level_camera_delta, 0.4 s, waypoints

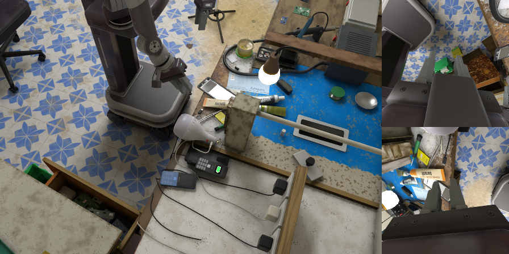R -12 915 746, 51 85 -9, -84 52 13, 21. L 44 920 1095, -12 97 -21, 28 -17 -94, 40. Camera 1771, 1 85 53, 100 -1 0

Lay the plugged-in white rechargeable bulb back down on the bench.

done
